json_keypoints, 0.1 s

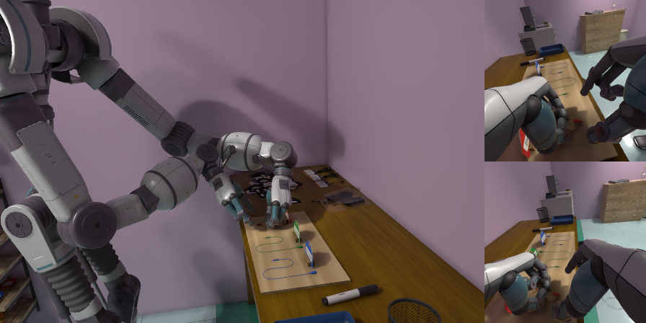R 550 53 53, 60 0 -80, -2 -100 -2, 49, tips 22 7 153, 22 98 155, 9 55 93. L 608 61 8, -37 -9 -92, -27 96 1, 0, tips 21 -50 132, 28 -65 137, 9 -56 79. Base. Camera 622 -949 535, -8 96 -28, 99 6 -8
{"right": {"points": [477.8, 53.1, 148.8, 551.2, 88.0, 53.9, 549.5, 18.8, 52.4], "thumb": [21.7, 6.8, 153.3], "index": [21.9, 98.1, 154.6], "middle": [8.7, 54.7, 92.9]}, "left": {"points": [652.3, 71.5, 118.6, 605.2, 70.2, 7.7, 610.5, 50.9, 7.5], "thumb": [20.7, -49.6, 132.4], "index": [27.7, -65.1, 136.5], "middle": [8.8, -56.0, 78.6]}, "base": [0.0, 0.0, 0.000]}

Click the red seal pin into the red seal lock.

{"right": {"points": [477.8, 53.6, 147.6, 551.2, 82.1, 52.9, 550.2, 26.7, 51.7], "thumb": [20.7, 17.8, 153.3], "index": [21.9, 87.1, 154.6], "middle": [8.7, 54.7, 93.0]}, "left": {"points": [652.0, 71.9, 116.5, 604.7, 70.4, 5.8, 610.0, 51.2, 5.6], "thumb": [27.8, -70.5, 119.5], "index": [32.9, -43.0, 119.5], "middle": [8.8, -55.3, 78.5]}, "base": [0.0, -0.2, 0.000]}
